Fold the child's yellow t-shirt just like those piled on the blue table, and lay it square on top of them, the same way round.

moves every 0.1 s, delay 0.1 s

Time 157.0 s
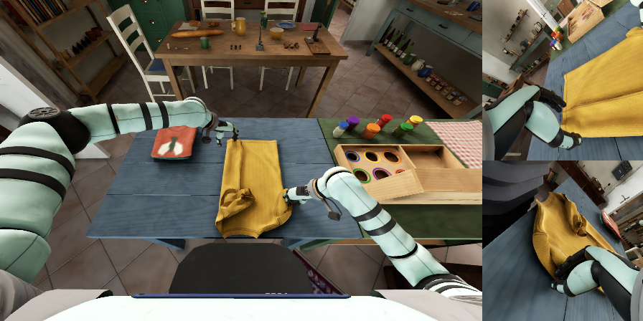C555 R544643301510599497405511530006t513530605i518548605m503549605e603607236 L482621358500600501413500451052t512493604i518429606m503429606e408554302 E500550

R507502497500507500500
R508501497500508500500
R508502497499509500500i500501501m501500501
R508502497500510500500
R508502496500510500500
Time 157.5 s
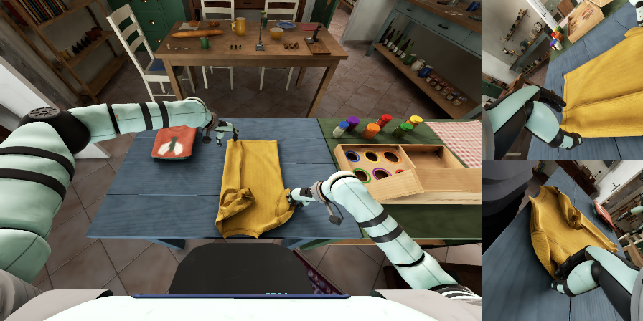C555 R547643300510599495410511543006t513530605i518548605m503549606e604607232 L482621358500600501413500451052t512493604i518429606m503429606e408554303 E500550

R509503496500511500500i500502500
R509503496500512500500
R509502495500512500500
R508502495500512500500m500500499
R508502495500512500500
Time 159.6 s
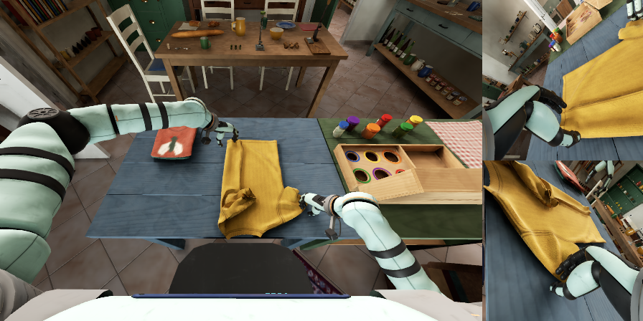C555 R554642295504600493446508584026t513521605i518561605m504558605e599609212 L482621356500600500412500453042t513488604i518432606m503434606e407554302 E500550

R501491498503501502500i500504500 L503499488500503501500t501491499i500506499m500504499
R501492499503501503500i500497501 L504499487500504500500t500499500i500502500m500502500
R500492500503500502500 L505499486500504500500t500490499i500507499m500505499
R500493501502500501500i500497500 L505499485500504500500t499502500i500500501m500499500
R498495503502500501500 L506499482500505500500i500499500m500499500
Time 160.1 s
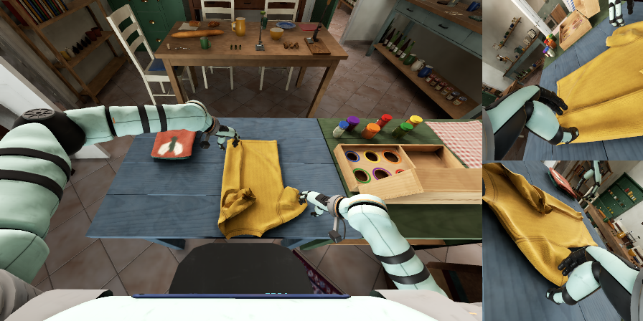C555 R554638295501600499446502584036t513515605i518564606m504563605e600608210 L484621350500600500409500459031t513482604i518438605m503438605e406554302 E500550

R495495505 L507500480500505500500
R492495509 L508500478499504500500
R488495514501499500500 L509500475499504500500e498499499
R484495519 L510500473500505500500
R481496523501499500500e482515541 L512500471500505500500
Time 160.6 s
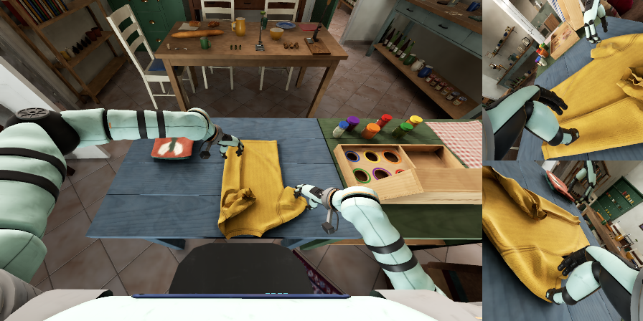C555 R549635301501600501446500584035t513515605i518563605m504563605e598610217 L487621339500600500406500467037t512485604i518436605m503436605e405553301 E500550

R478496527501498500500 L513501469500505501500
R476496531501498500500 L514501469500506501500
R476496533501498501500 L516501469499506500500
R477496534501498501500 L517502469499505500500
R480496533501497500500 L518502471500505500500
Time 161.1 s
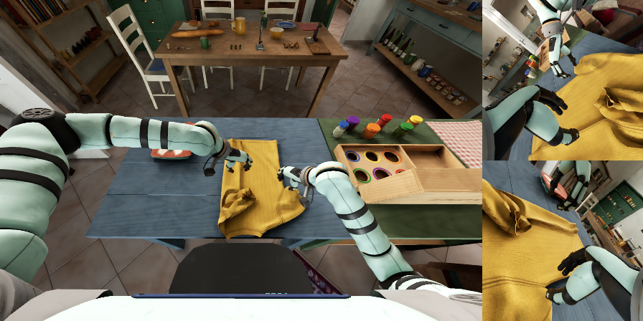C555 R536633318500600501443499582035t513515605i518563605m504563605e590615238 L495622323500600500403500477037t512485604i518436605m503436605e406554301 E500550

R485497532502497500500 L519502474500505500500
R490499531502496501500e482496534 L521502478500505500500
R494499530502495501500 L523502480500505500500
R498499530503494500500 L526502481500505500500
R500500531504491500500 L529502482500506500500
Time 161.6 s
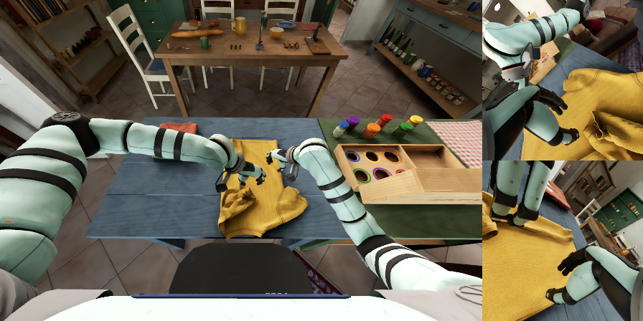C555 R528632338501600504435497576035t513515605i518563605m504563605e582612259 L507623310500600500401500487037t512485604i518436605m503436605e416558304 E500550

R500501532504489501500 L531503483500506500500
R501501533504487501500 L532504484500505500500
R502501531505486500500 L532503485500505500500
R502501529505485500500 L531503486500505500500
R502501525504485501500 L529504488500504500500
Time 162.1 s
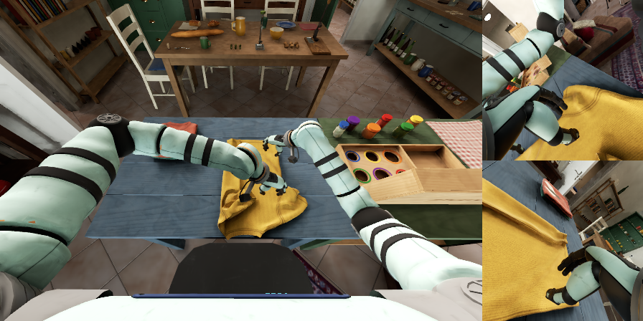C555 R528633355499599510420493559035t513515605i518563605m504563605e581606271 L522625303499600500400499497037t512485604i518436605m503436605e429561306 E500550

R502501521503486501500 L528504490500503500500
R502501517503488500500 L525504492
R502501512502489499500 L521505493
R502501508502489499500 L519505494501501499500
R502502506502490499500 L517505496
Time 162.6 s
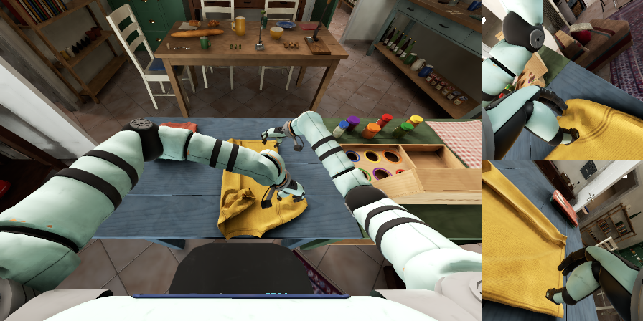C555 R528635366496599514407491535035t513515605i518563605m504563605e576597283 L537629299499600500400499501037t512485604i518436605m503436605e445565306 E500550

R503503504501491499500 L515506497500500500500
R504503503500491499500 L513507497
R504503502500492499500 L512508498
R503503501501493499500 L511508498
R503503500501493499500 L509507498
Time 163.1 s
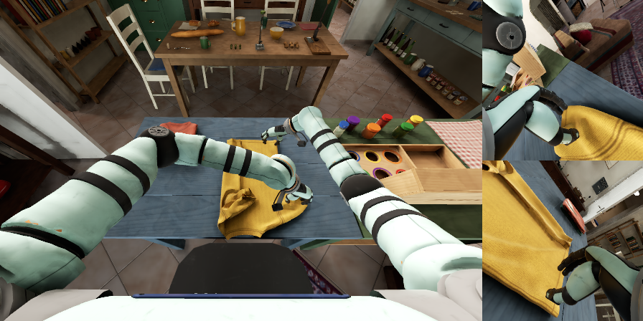C555 R529637368495599514402493520035t513515605i518563605m504563605e573593288 L543632298499600500400499501037t512485604i518436605m503436605e451567304 E500550

R504503499501493499500 L508506498
R504502498500494499500 L507506498
R503502498500495499500 L506506499
R503501497501496499500 L505505499
hold
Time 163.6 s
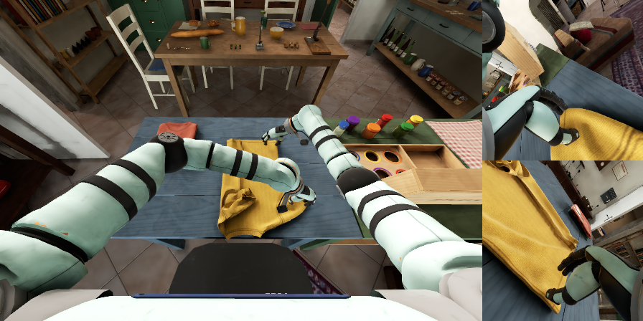C555 R531639369495599514400494507035t513515605i518563605m504563605e570590291 L547636298499600500400499501037t512485604i518436605m503436605e456571302 E500550

hold
hold
R500500498 L500502499
R500501498500500500500 L500504500500501500500
R500501498500499500500 L500505500
R500502498 L500506501501501500500
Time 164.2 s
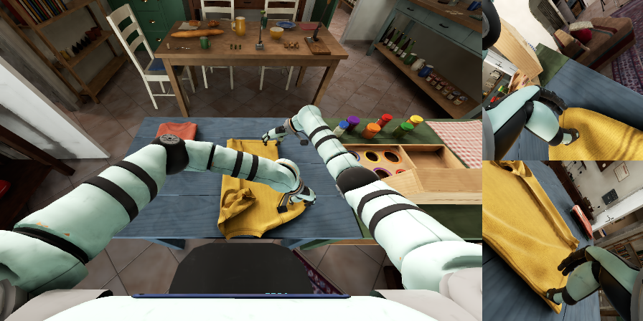C555 R530640369496599514400495507035t513515605i518563605m504563605e570590291 L547637299500600500400500502037t512485604i518436605m503436605e456571301 E500550

R499502497500499499500 L500507501501502500500
R499501497 L500507501
R500501497500499500500 L500506500500501500500
R500501497500499500500 L500504500
L500502499
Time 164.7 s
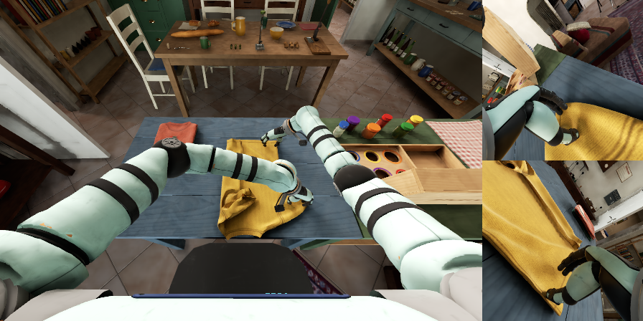C555 R530642370496599514400495505035t513515605i518563605m504563605e568589293 L547641300500600500400500504037t512485604i518436605m503436605e456573300 E500550

hold
hold
hold
R501499497 L501500498
L501501498
R501499496 L500502498
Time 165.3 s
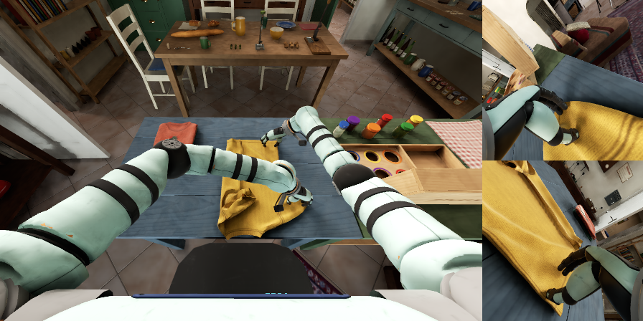C555 R530642370496599514400496505035t513515605i518563605m504563605e567588293 L546642300500600500400500505037t512485604i518436605m503436605e456574300 E500550

R501500496
L501501499
L501502499
R501499497 L501503498
R501500497
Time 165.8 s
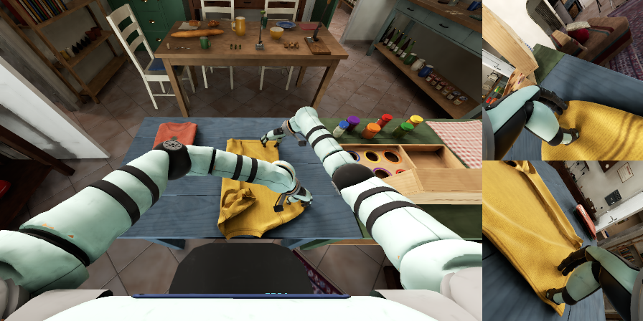C555 R530643370496599514400496505035t513515605i518563605m504563605e567588293 L547643300500600500400500504037t512485604i518436605m503436605e456575300 E500550

L500503498
hold
Rt500501500 Lt501500501
hold
Rt500503500i500497500m500497500 Lt501497500i500502500m500502500
R500500497t500505500i500495500m500495500 L499502498t500495500i500504500m500504500
R499500497t500505500m500495500 L498502498m500504500
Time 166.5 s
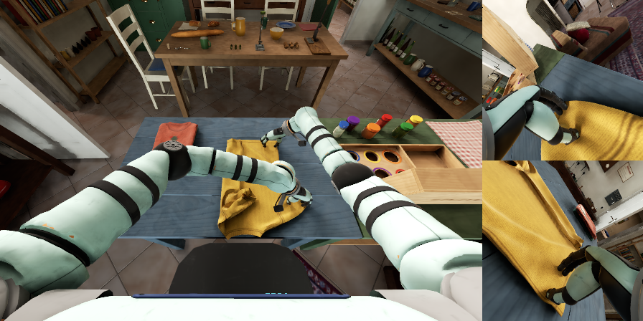C555 R530643370497599514400496505032t512516605i518561605m504561605e567588294 L546643301500600500400500504034t512484604i518437605m503438605e456575300 E500550

R498500496t500505500i500495500m500495500 L497502498t500495500i500504500m500504500
R497500496t501505500i500495500m500495500 L497503498t501495500i500504500m500504500
R497500497t501505500i500495500m500495500 L498502499t501496500i500504500m500504500
R498501497t501506500i500495500m500495500 L497502499t501496500i500504500m500504500
R498501496t501506500i500495500m500495500 L497503499t501495500i500504500m500504500
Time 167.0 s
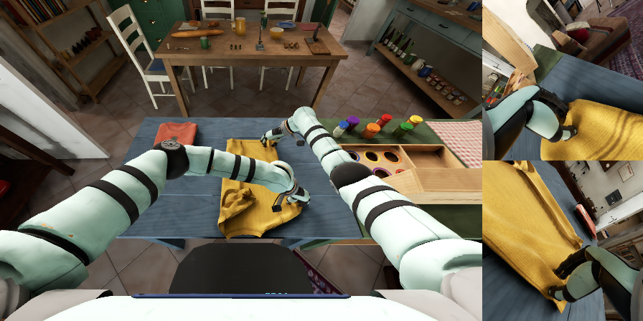C555 R528643371497599514400496505019t512522605i518554605m504553605e566588294 L545643301500600500400500505023t512479604i518442605m503444605e455575301 E500550

R498501496t501506500i500495500m500495500 L497503499i500504500m500504500
R498501496t501506500i500494500m500494500 L497502498t500496500i500504500m500504500
R498501496t501506500i500494500m500494500 L498502498t500496500i500505500m500504500
R498501496t501506500i500494500m500494500 L498502499t500496500i500505500m500504500
R498501495t501507499i500493499m500494499 L497503499t501496500i500505500m500504500
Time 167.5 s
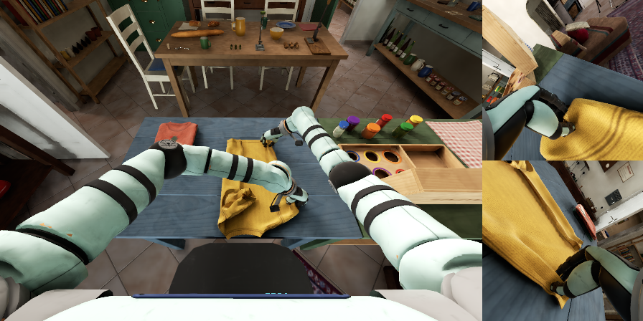C555 R527643371497599514400496505006t512528605i518547606m504546606e565588294 L544643301500600501400500505013t512473604i518448605m504449605e453575301 E500550

R498501495t501508499i500493498m500494499 L497503498t500496500i500505500m500504500
R499501496t501503499i500493498m500494499 L497502498t500496500i500505500m500504500
Lt500496500i500505500m500504500
R500501496 L499503499t501496500i500506500m500505500
Rt502519494i499492496m500495497 Lt501495500i500506499m500505500
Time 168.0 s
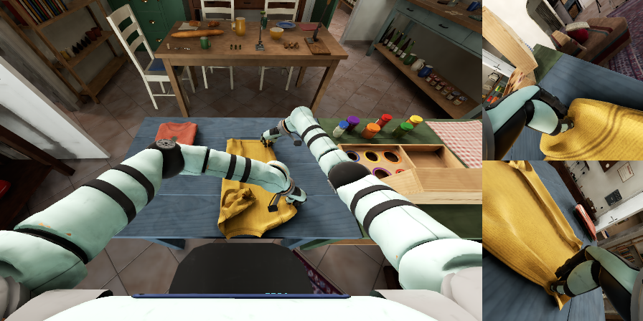C555 R525643371497599514400496505001t512527605i518542605m504540606e564588294 L543643301500600500400500505001t512469605i518454606m503455605e452575301 E500550

Rt504533486i498484491m501491494 Lt501494500m500505500
Rt507542476i497478486m501487491 Li500502499m500506499
Lt501490496i499507497m500504498
Ri497477486 Lt503475489i498518492m501509495
Lt505463478i497526486m501513492
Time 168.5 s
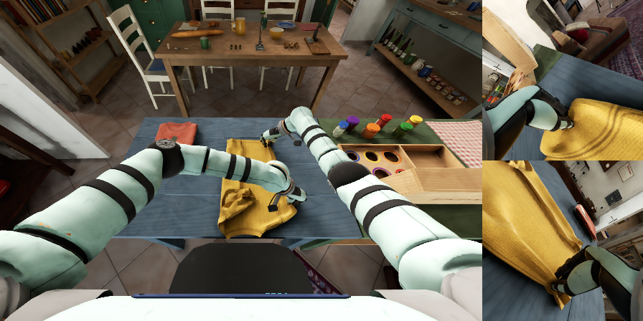C555 R525643371497599514400496505000t511530605i518541605m504541606e564588295 L542643301500600501400500505000t512468605i518456606m503458606e452575302 E500550

Lt506460475i497528484m501514491
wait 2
Lm501513492
L500502498
R501500496 L499500498500500499500
R501499496500501499500 L498497499
R500497496500501498500 L498494499500500499500
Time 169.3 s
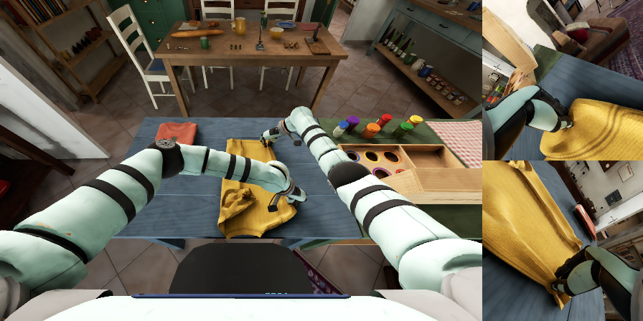C555 R525643371496599514400496505000t511530605i518541605m504541606e564588294 L542643301501600500400501505000t512467605i518457606m503459605e451575301 E500550

R500496496500501498500 L497491498500500498500
R500495497500502498500 L495490497500500498500
R500495497500503498500 L495490496499499498500
R499495497500503498500 L494489497499499497500
R499495497500503498500 L492488498500500497500
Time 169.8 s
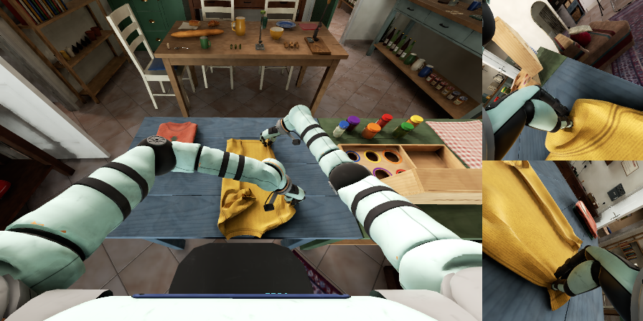C555 R525642370502599514400501509000t511530605i518541605m504541606e565589293 L540638300505600500400505503000t512467605i518457606m503459605e445573303 E500550

R499494497500504497500 L491488498500500497500
R499495497500504497500 L491489498499499497500
R498496498500505497500 L489490498499499497500
R499496498500505496500 L488490497500500497500
R499496497500505496500 L489490497500500497500
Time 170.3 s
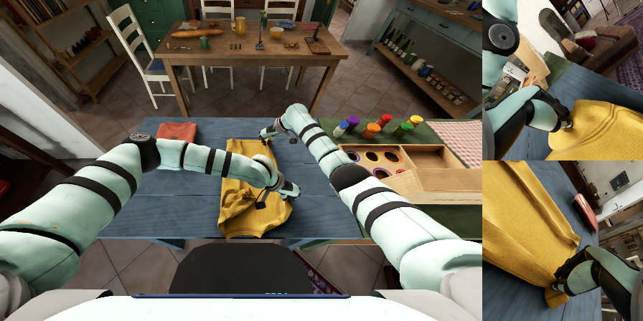C555 R524640371509599513402507517000t511530605i518541605m504541606e566589293 L534631300512599499401512502000t512467605i518457606m503459605e436572304 E500550

R499497497500505497500 L489492498500499497500
R499497498500504498500 L490493498500499497500
R500497498500503498500 L493494497500500498500
R500498497500502499500 L497497497
R501499497
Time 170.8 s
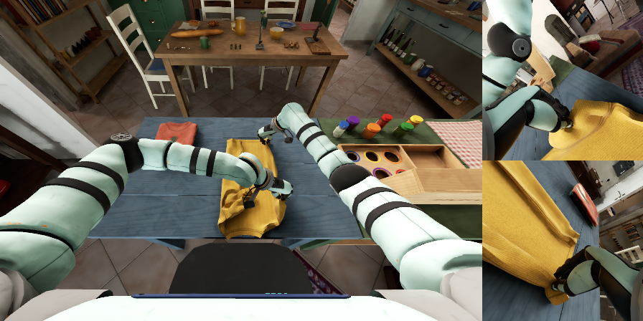C555 R523639371516598512404512524000t511530605i518541605m504541606e566589293 L529627300517599500401517502000t512467605i518457606m503459605e429572303 E500550

hold
L501500497500500500500
hold
hold
hold
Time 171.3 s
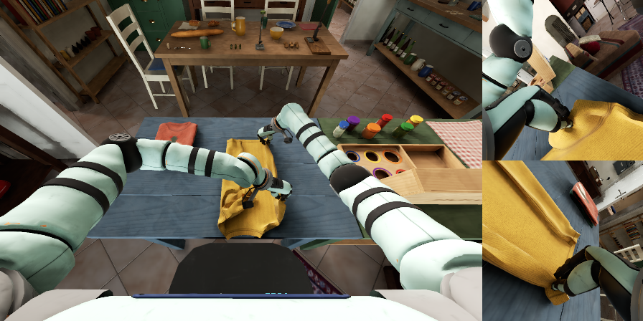C555 R523639371515598512404512524000t511530605i518541605m504541606e566589293 L529627300517598500402517501000t512467605i518457606m503459605e429572303 E500550

hold
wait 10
R501497497500501499500 L498498497500500499500
R500497498500502498500 L495496498
R500496498500503498500 L493495498500500498500
R500496497500503498500 L492495498500500498500
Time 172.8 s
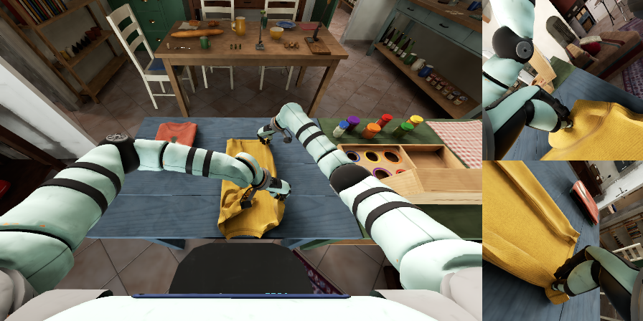C555 R523639371518598511405514526000t511530605i518541605m504541606e566589293 L527626300519598500402519501000t512467605i518457606m503459605e425572303 E500550

R500496497500503498500 L491495497500500498500
R500496498500503498500 L491495498500499497500
R499496498500504497500 L490496498500499497500
R499497498500504497500 L489497498500500497500
R499497498500504497500 L489498498500500496500
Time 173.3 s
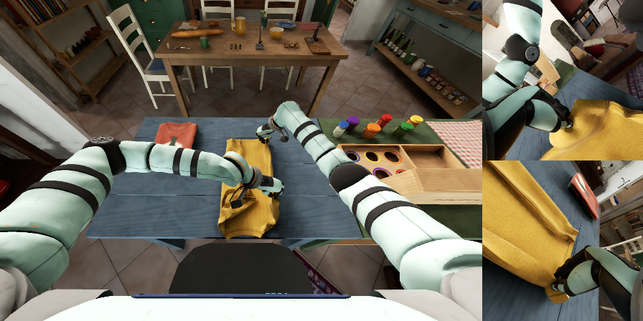C555 R522637371523597509407519532000t511530605i518541605m504541606e565588293 L521624300524597500403524500000t512466605i518457606m503459605e417572301 E500550

R499498497500505496500 L489499497500499496500
R499499497499505496500 L488501497500499496500
R499499497499505496500 L487503497500500496500
R498499497499505496500 L488504497500500495500
R499498498499505495500 L489506497500499495500
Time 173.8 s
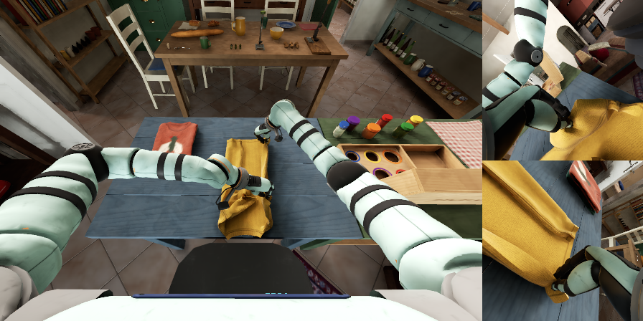C555 R522637371531595506412526539000t511530605i518540605m504541606e564588294 L515624301532595501405532499000t512466605i518457606m503459605e409574297 E500550

R499499498498505496500 L490506496500500495500t507461476
R499499497498505496500 L491505495499501495500
R499499497499505496500 L493505495499501496500
R500500497500505497500 L494505496500500496500
R500500497499505497500 L495505495500500496500
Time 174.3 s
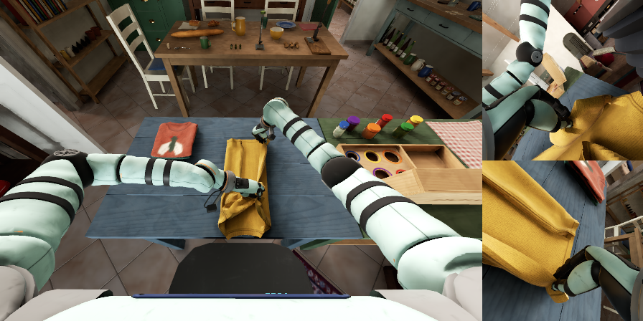C555 R521637371539592500418534547000t510530605i518540604m504541606e560585296 L509627301541591500409541499000t512466605i518457606m503459605e402574293 E500550

R499500497499505497500 L495505494500500497500
R499500497500504497500 L497505494500500497500
R500500497500503498500 L498504495500500497500
R501500497499503498500i497478487 L498504496500500498500
R501500496499503498500 L499503495500500498500
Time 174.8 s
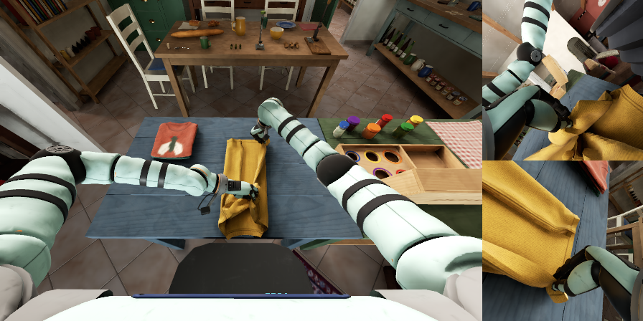C555 R520638371543590495425539553000t510530605i518540604m504541606e556584297 L505630301547588500412547498000t512466605i518457606m503459605e400570294 E500550

L501501495
hold
hold
Rt508540476
hold
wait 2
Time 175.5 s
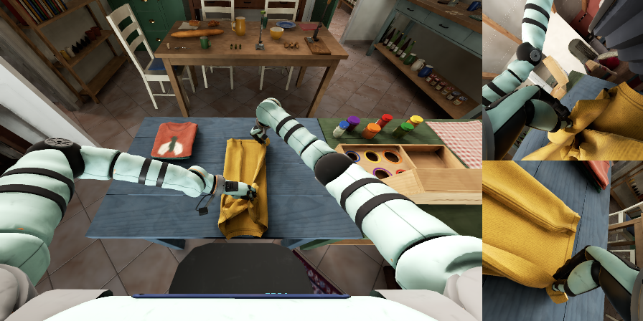C555 R520639371545589493427541554000t510530605i518539604m504541606e555583297 L503632301549587500413549499000t512466605i518457606m503459605e401567295 E500550

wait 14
R502498496501499502500t508538479i497480488m501487492
R502498496502499503500t505522491i499495497m500500498
R502498496502498504500t503492500i500521503m500517501
R503498496501498505500t503476500i500533501m500533501
R503498497502498505500t502470500i500531499m500530499
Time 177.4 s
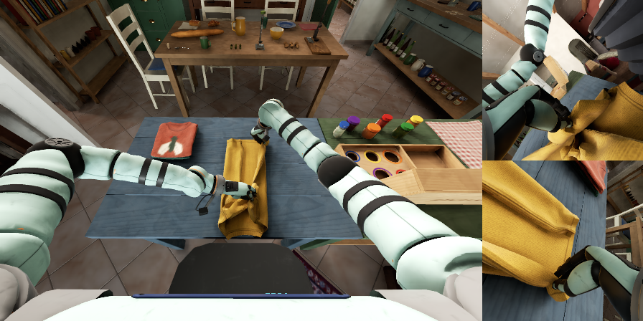C555 R520638371541591497423536553007t512530604i518549606m503550606e557585296 L503632301549587500413549499000t512466605i518457606m503459605e401567295 E500550

R502498497502497506500t500479499i500519498m500518498
R502498497502496506500t500492499i500507499
R502497497503497506500i500501500m500501500
R503498496503497507500
R503498497502497507500
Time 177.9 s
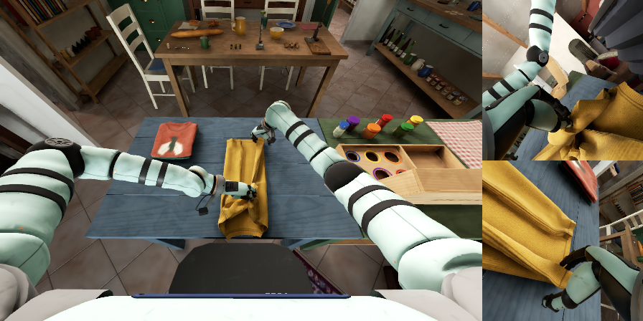C555 R520638371531595503417525550057t513505604i518574605m503574605e562588294 L503632301549587500413549499000t512466605i518457606m503459605e401567295 E500550

R503498497502497506500
R502497497503497506500
R502497497502497506500
R503498497502497505500
R502499497502498504500
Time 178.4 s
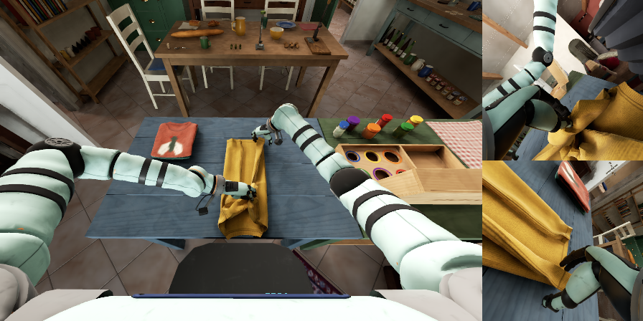C555 R521637370519598509412513545057t513505604i518574605m503574605e567592291 L503632301549587500413549499000t512466605i518457606m503459605e401567295 E500550

R502499498501499503500
hold
hold
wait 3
R501498497
hold
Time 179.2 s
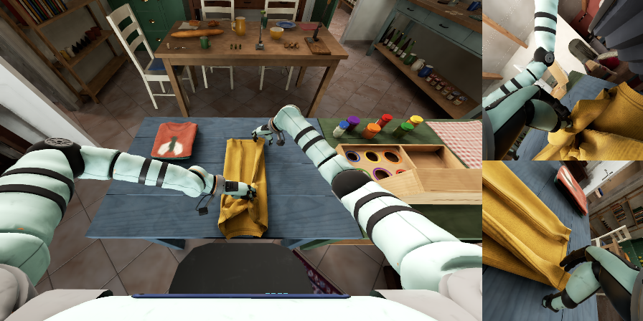C555 R521637371516598510411510544057t513505604i518574605m503574605e568592290 L503632301549587500413549499000t512466605i518457606m503459605e401567295 E500550

hold
hold
R501499498501499504500
R502500500502498507500
R503501501503498508500
